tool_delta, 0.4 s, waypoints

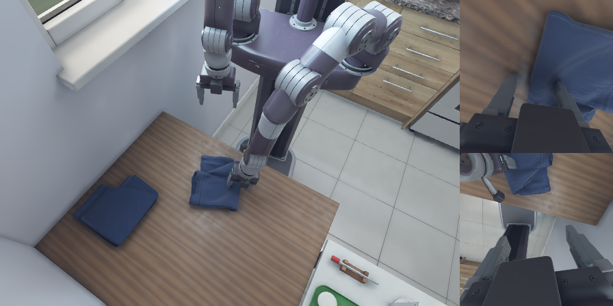R -18 636 562, 0 100 0, -99 0 11, 94. L 59 938 410, -19 98 1, -98 -19 8, 63. Base. Camera 957, 2 86 51, 100 -3 0

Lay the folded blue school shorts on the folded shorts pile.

R500500500 L500504502497500500485 B500500500
